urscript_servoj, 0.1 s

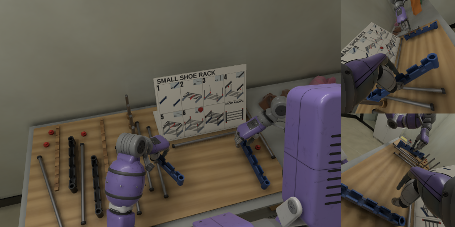R joints 94 51 -66 105 100 -70 -42, 469 -112 106, 0 0 -100, 1 100 0, 16, tips 15 25 124, 15 68 126, 6 43 74, -10 41 66. L joints 58 47 -7 111 80 -94 -29, 473 243 140, 1 0 -100, -49 87 0, 7, tips 16 -32 124, 17 -63 125, 6 -45 63, -10 -42 56. Torso joints 390. Base. Camera 18 352 982, 60 -19 -77, -26 -96 3
servoj([1.6490, 0.8821, -1.1552, 1.8258, 1.7444, -1.2139, -0.7400]) # right
rq_move(214) # right
set_thumb([0.015, 0.025, 0.124]) # right
set_index([0.015, 0.068, 0.126]) # right
set_middle([0.006, 0.043, 0.074]) # right
set_ring([-0.010, 0.041, 0.066]) # right
servoj([1.0180, 0.8234, -0.1212, 1.9354, 1.3896, -1.6391, -0.4989]) # left
rq_move(235) # left
set_thumb([0.016, -0.032, 0.124]) # left
set_index([0.017, -0.063, 0.125]) # left
set_middle([0.006, -0.045, 0.063]) # left
set_ring([-0.010, -0.042, 0.056]) # left
set_torso([0.390])
set_base([0.000, 0.000, 0.0000])

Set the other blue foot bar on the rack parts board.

set_thumb([0.016, 0.025, 0.124]) # right
set_index([0.016, 0.068, 0.126]) # right
set_middle([0.006, 0.044, 0.075]) # right
servoj([0.9797, 0.7844, -0.1826, 1.9437, 1.4552, -1.6673, -0.6932]) # left
rq_move(255) # left
set_thumb([0.017, -0.046, 0.119]) # left
set_index([0.018, -0.048, 0.120]) # left
